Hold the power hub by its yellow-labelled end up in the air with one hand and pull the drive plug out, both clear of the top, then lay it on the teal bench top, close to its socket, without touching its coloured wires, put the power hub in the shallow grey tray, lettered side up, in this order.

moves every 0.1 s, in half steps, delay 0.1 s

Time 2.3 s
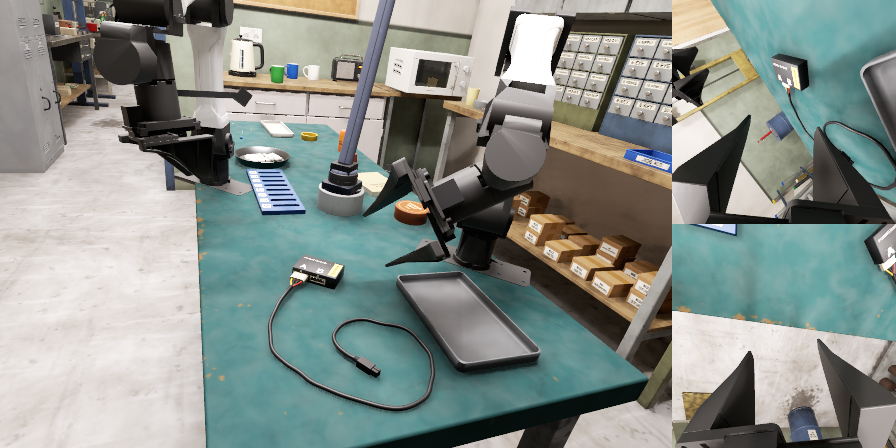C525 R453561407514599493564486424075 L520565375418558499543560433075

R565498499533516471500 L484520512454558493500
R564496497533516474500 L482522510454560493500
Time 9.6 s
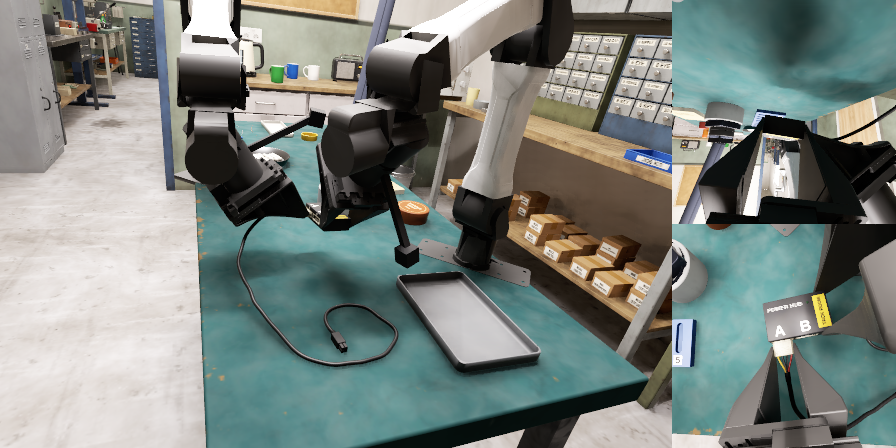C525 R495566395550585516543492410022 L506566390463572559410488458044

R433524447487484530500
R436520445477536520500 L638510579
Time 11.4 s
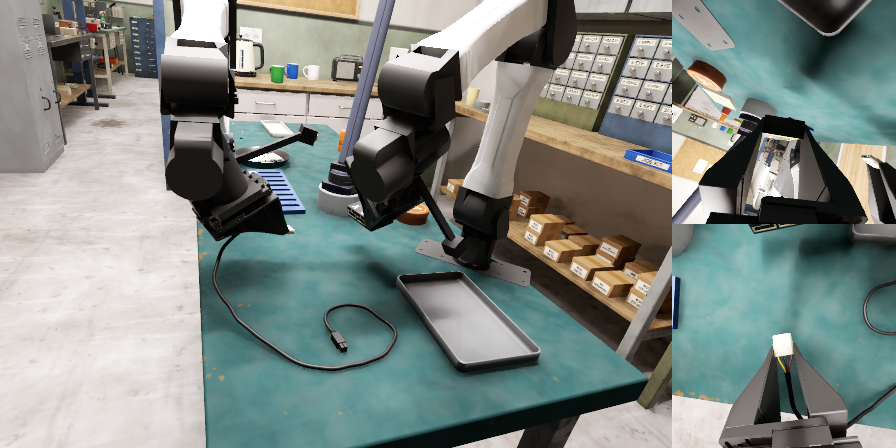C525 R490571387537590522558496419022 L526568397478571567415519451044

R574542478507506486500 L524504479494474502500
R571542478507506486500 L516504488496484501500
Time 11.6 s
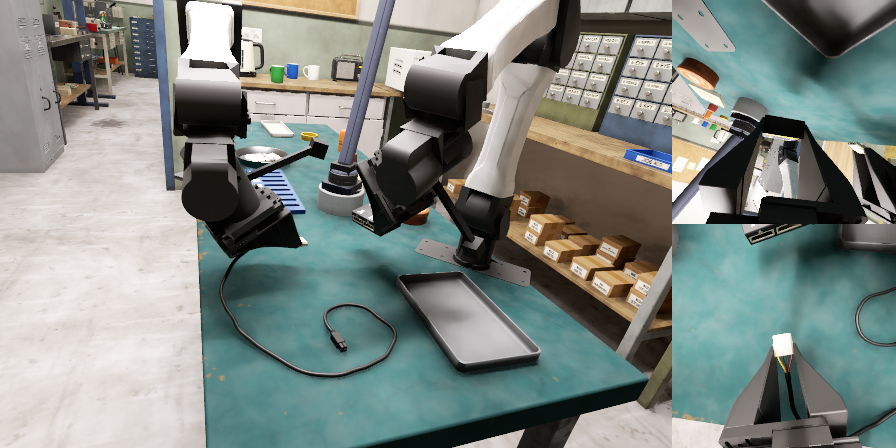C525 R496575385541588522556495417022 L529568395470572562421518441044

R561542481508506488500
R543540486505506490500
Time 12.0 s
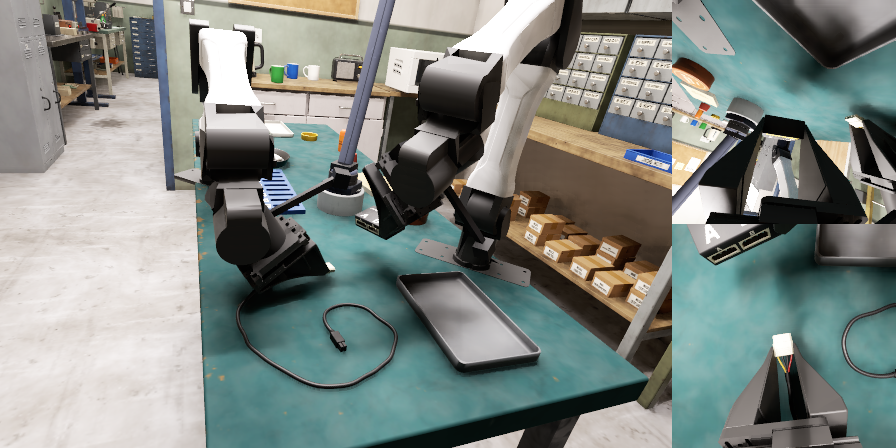C525 R506582382547585524553495415022 L530569394467573560424517438044

R507520499
R507514502
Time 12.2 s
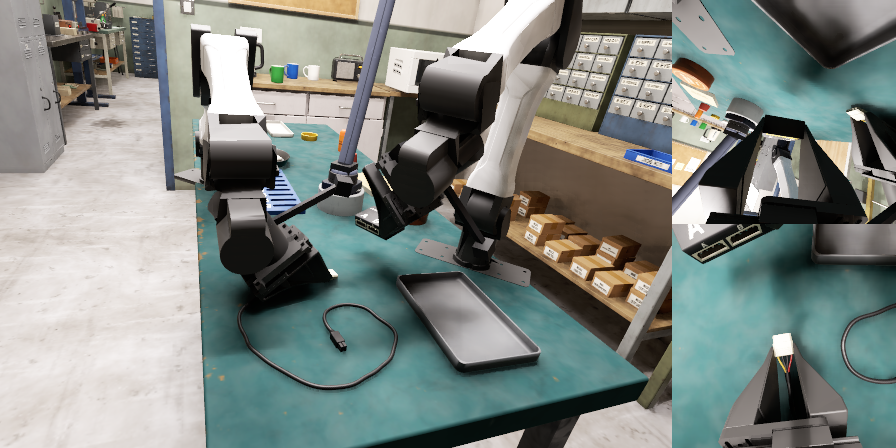C525 R507585381549584524552494415022 L530569394467573560423517438044

hold
hold
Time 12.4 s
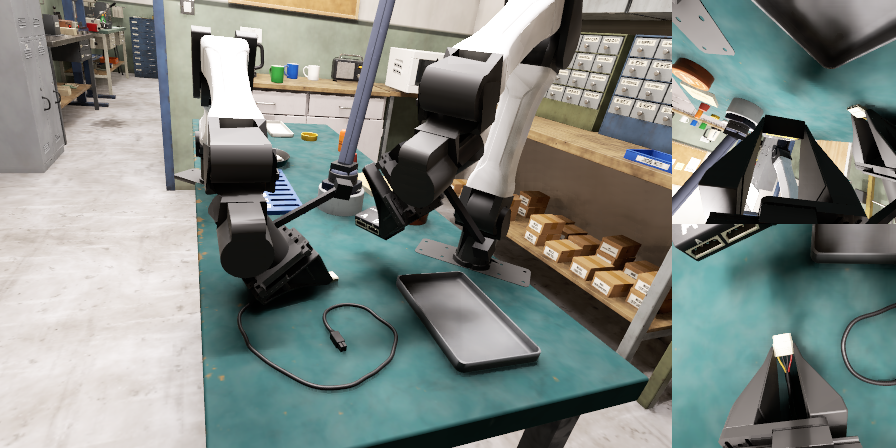C525 R508586381549584524552494415022 L530569394467573560423517438044

R501506502
R501510502
R505514503
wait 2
R501514502503500500522
R501512502 L503500497500496500500
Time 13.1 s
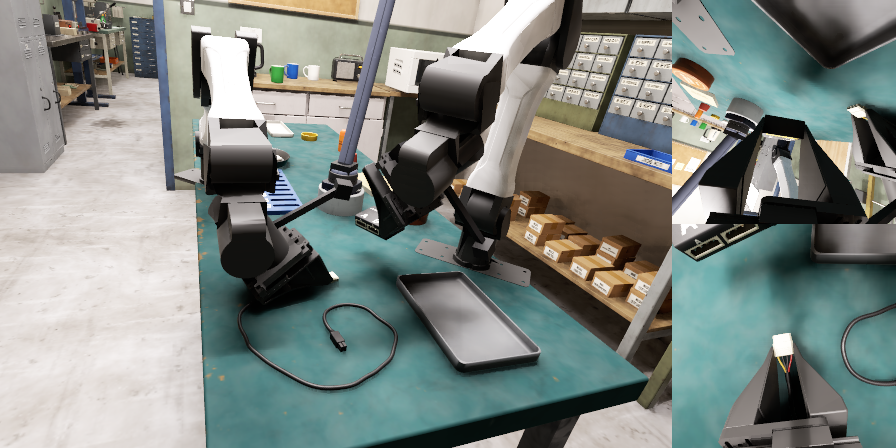C525 R508586381549584523552494415022 L530569394467573560423517438044

R504506502 L511502491498488501500
R503498503 L520504483497478503500
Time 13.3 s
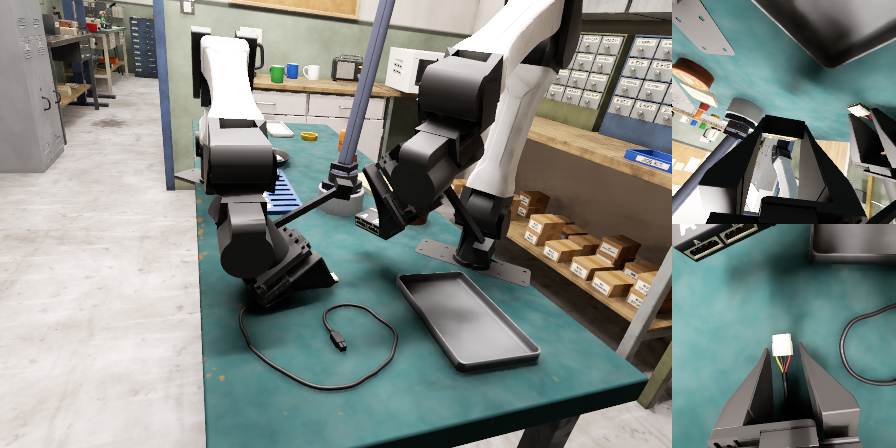C525 R508586381549584523552494415044 L530569394467573560424517437044

R497482505 L535506470494462505500
R494466511 L547508459490448506500
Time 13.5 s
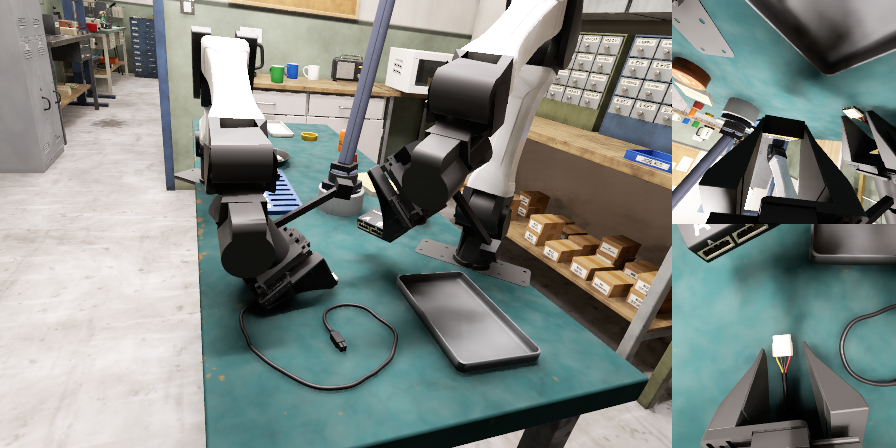C525 R508585381549584524552494415044 L532569392463574557428516432044

R482446519 L557510450488438508500
R471432525 L559512446488434508500
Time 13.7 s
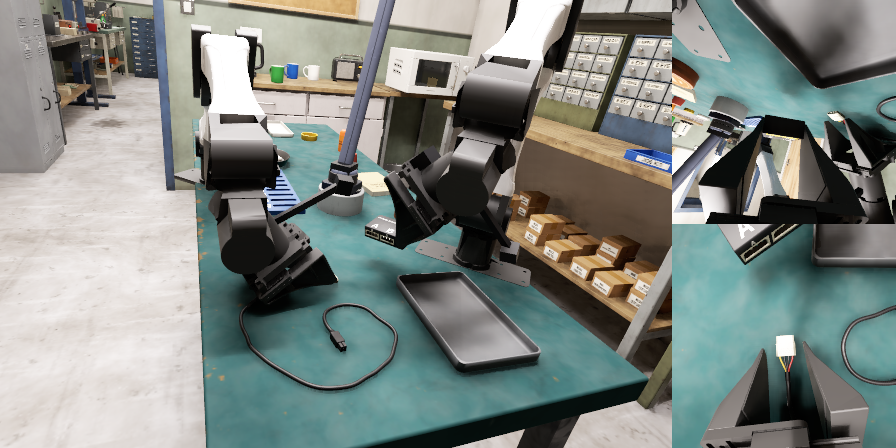C525 R507583382549584525552495414044 L537570388453575547440512421044

R460430530 L559514443489432509500
R455440531 L558512444488432511500
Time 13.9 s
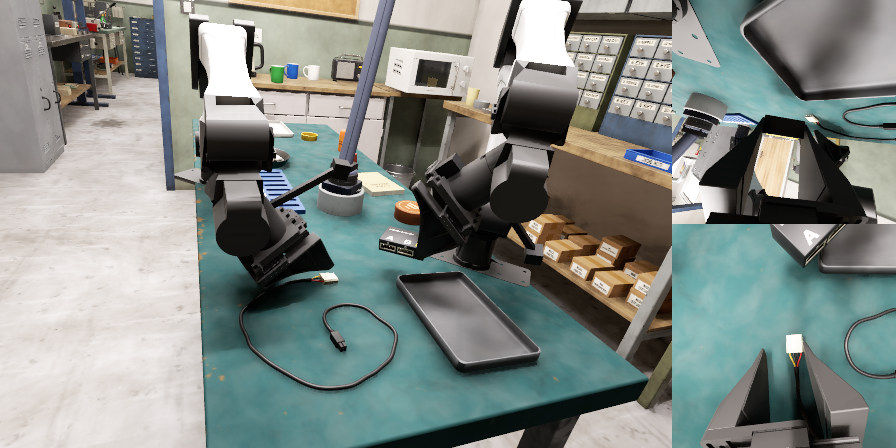C525 R505577384549584525552495415044 L543571382443575532459507409044

R461458526 L556510449489436509500
R473474521 L550508454489442509500
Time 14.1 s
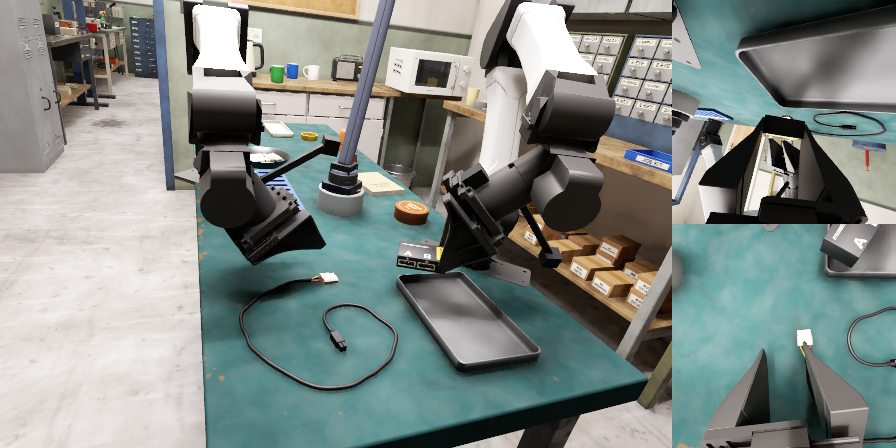C525 R500571387549584524552495415044 L549573377435575515480502402044

R486486512 L538506464492454507500
L524502476494468505500
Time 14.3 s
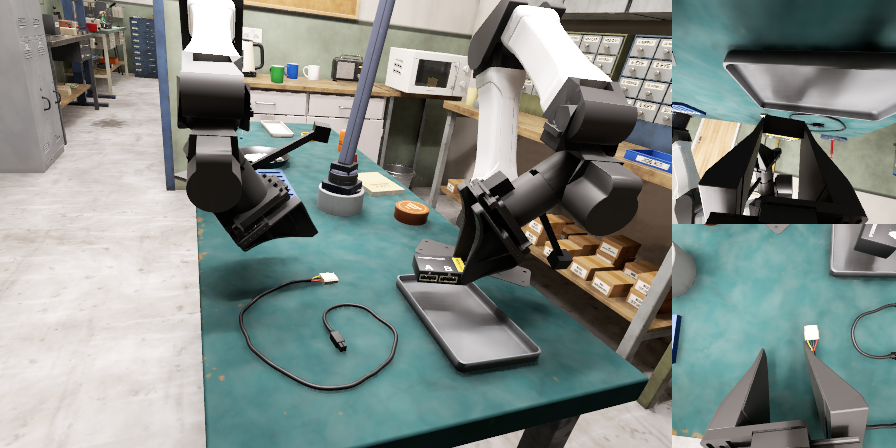C525 R498569389549584524552495415044 L553574373433574502496499400044

L512500487
L503500495498494504500
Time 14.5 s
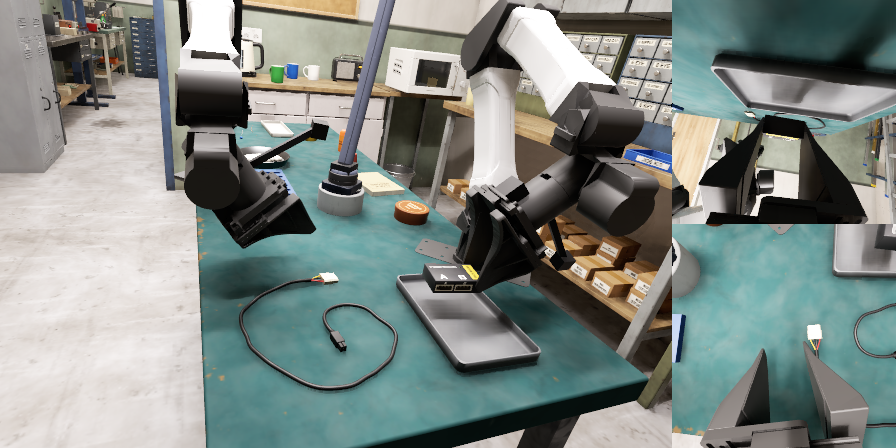C525 R497568390549583525552495415044 L558574369432573489512496401044

hold
hold
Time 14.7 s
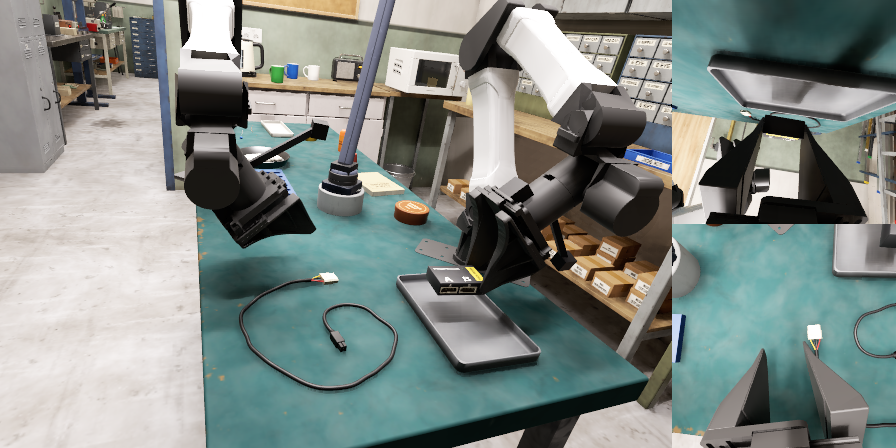C525 R497568390549583525552495415044 L558574369432573488514496401044

L499508498
L502518499
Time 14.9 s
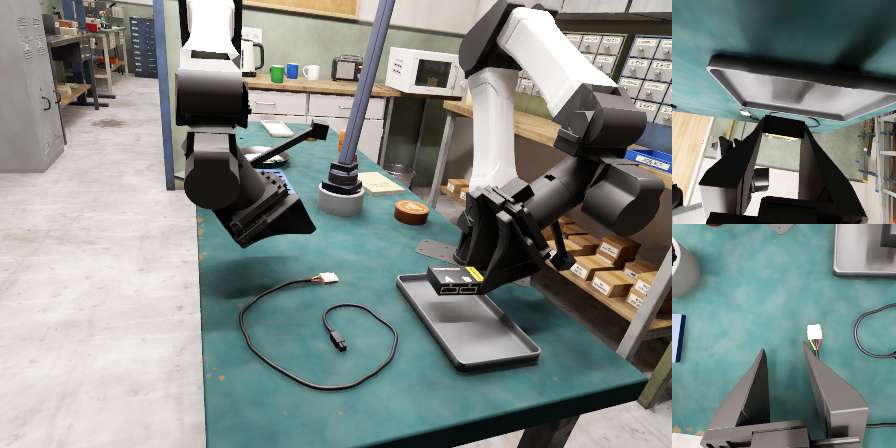C525 R497568390549583525552495415044 L558574369432572487514496401044

L504530502501498502500
L507538502
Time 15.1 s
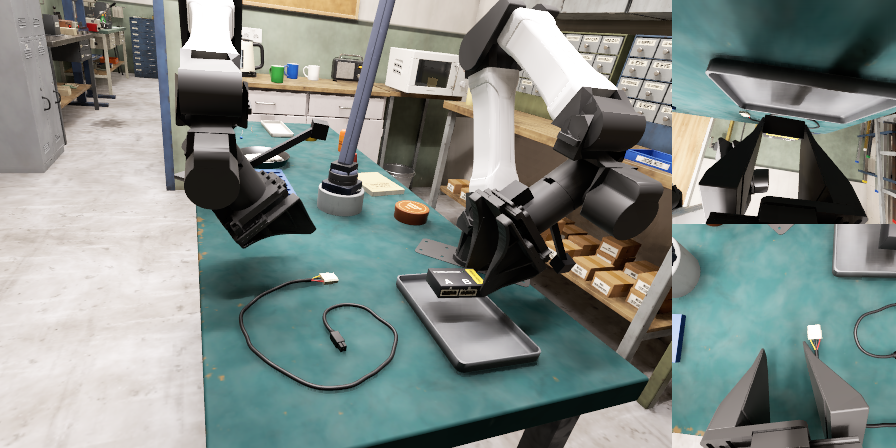C525 R497568390549583525552495415044 L559576369432572487514496401044

L504542502
L503538500
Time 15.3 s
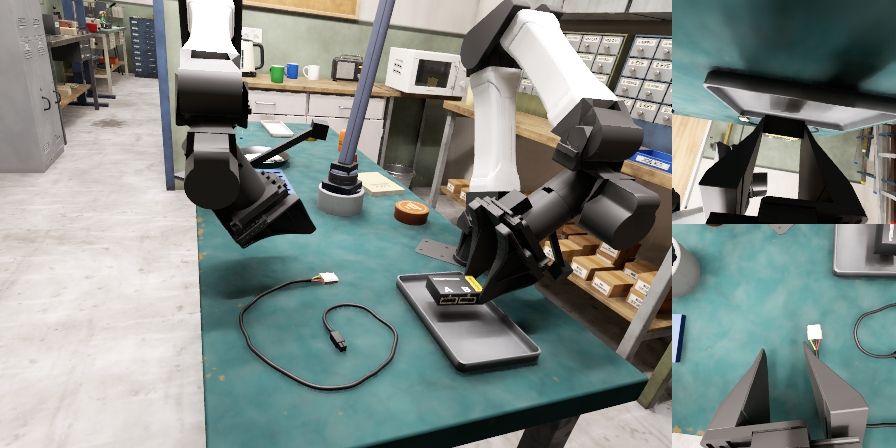C525 R497568390549583525552495415044 L560580369432572487515497401044

L502526499
L500516500
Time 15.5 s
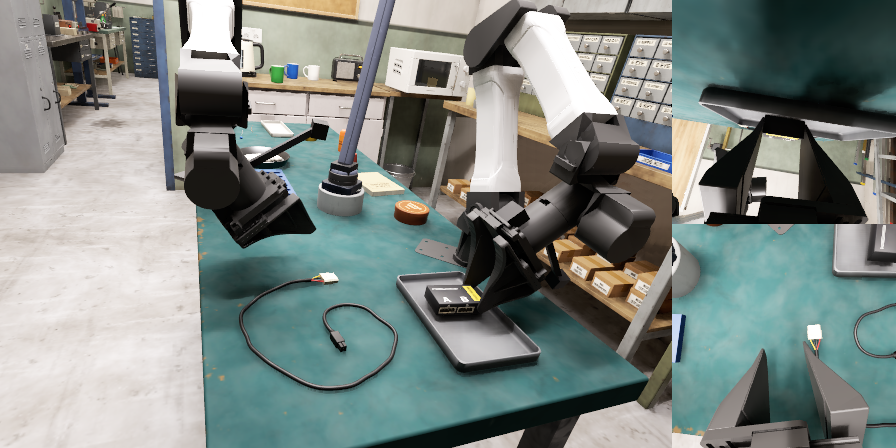C525 R497568390549583525552495415044 L560583369432572487515497401044

hold
L498506501
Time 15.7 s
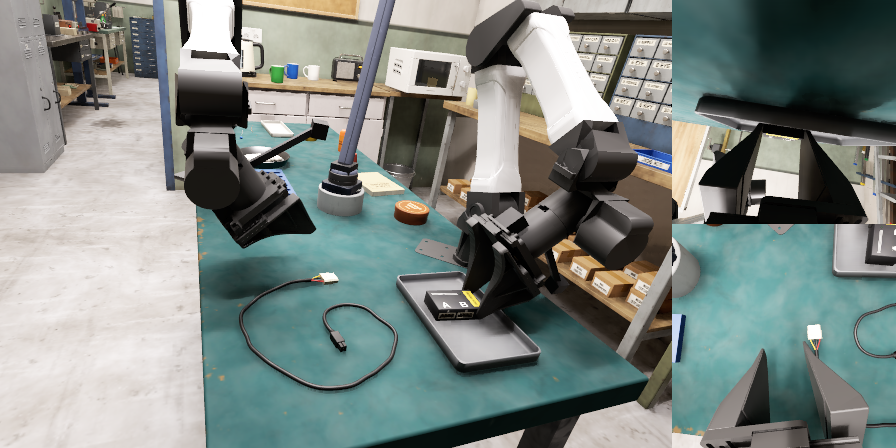C525 R497568390549583525552495415044 L560585369432572487515497401044

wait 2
L498506501500500500522
hold
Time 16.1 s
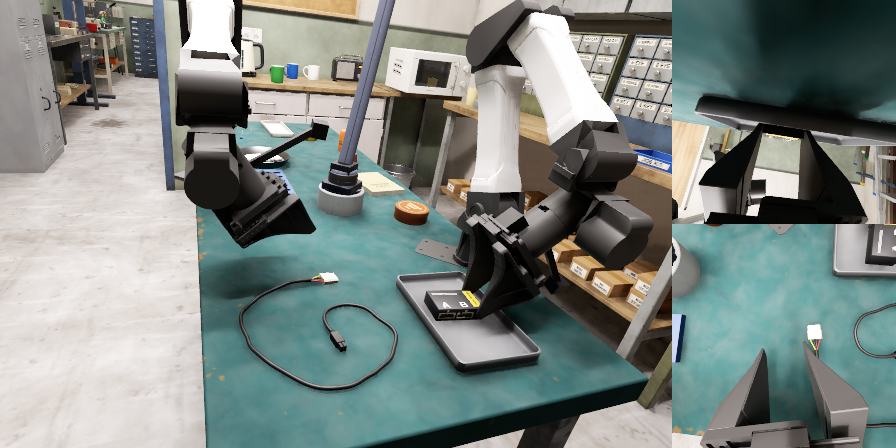C525 R497568390549583525552495415044 L560585369432572487515497401044

hold
hold
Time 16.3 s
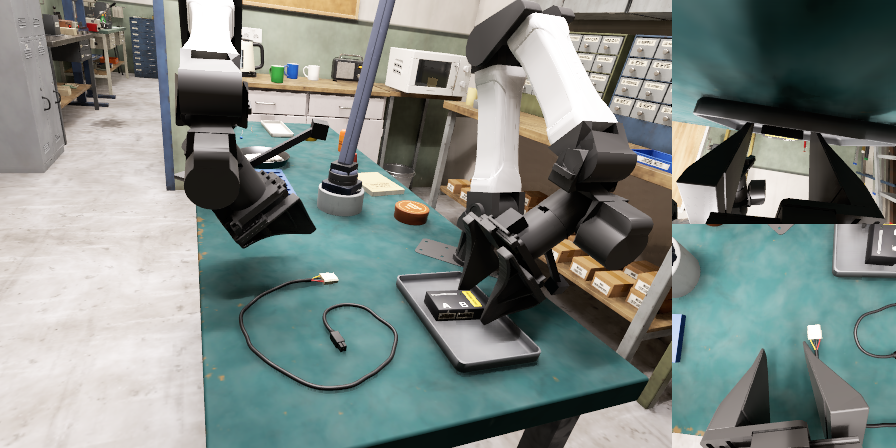C525 R497568390549583525552495415044 L560585369432572487515496401066

L498500501
L498492501
L503476500
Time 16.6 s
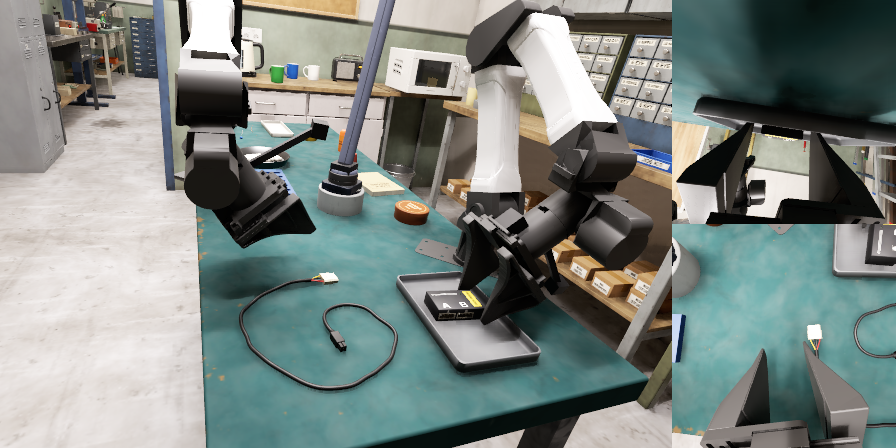C525 R497568390549583525552495415044 L560585369432572487515497401066

L507452499
L513434499
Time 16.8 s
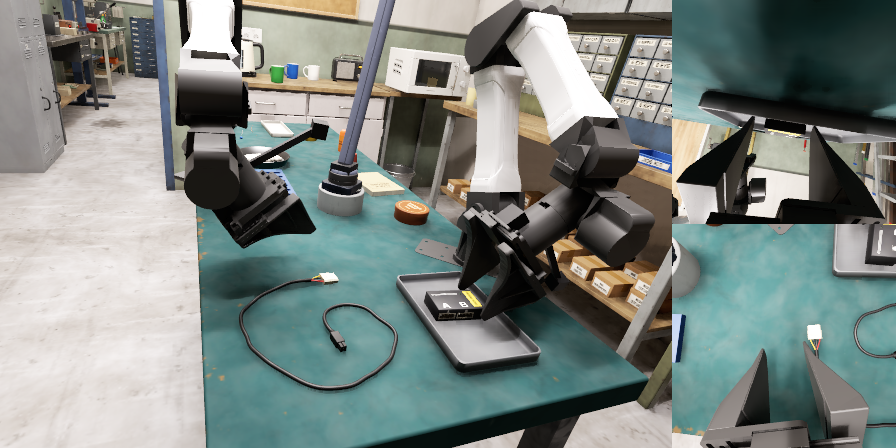C525 R497568390549583525552495415044 L560582370432572488515497401066

L518426503
L520432504500500500500
